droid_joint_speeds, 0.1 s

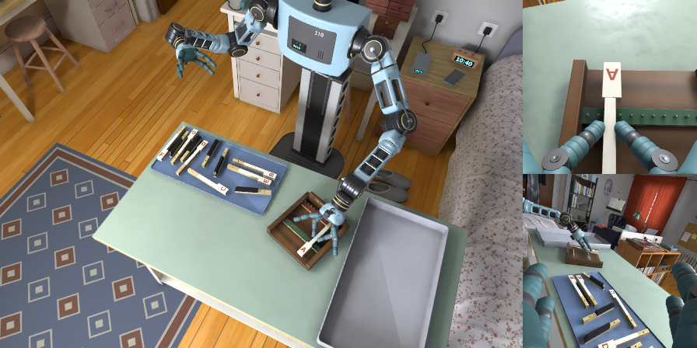R joints -4 28 40 111 115 -90 16, 416 -314 301, 47 88 -7, 85 -43 29, 112, tips 19 -66 131, 19 66 131, -19 66 131, -19 -66 131. L joints 34 47 -35 73 -122 40 -94, 663 367 67, 71 -15 -69, -20 -98 0, 112, tips 19 88 119, 19 -88 119, -19 -12 133, -19 12 132. Torso joints 736. Base. Camera 1203 499 1254, -46 -30 -83, -55 83 0

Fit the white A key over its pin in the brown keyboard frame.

[0.00, 0.00, 0.00, 0.00, 0.00, 0.00, 0.00, 0.00, 0.000, 0.000, 0.000, 0.000, 0.000, 0.000, 0.000, 0.000, 0.000, 0.000, 0.000, 0.000, 0.00, -0.04, -0.02, -0.09, 0.02, -0.03, -0.06, 0.00, 0.000, 0.000, 0.000, 0.000, 0.000, 0.000, 0.000, 0.000, 0.000, 0.000, 0.000, 0.000, 0.000, 0.000, 0.000, 0.00]
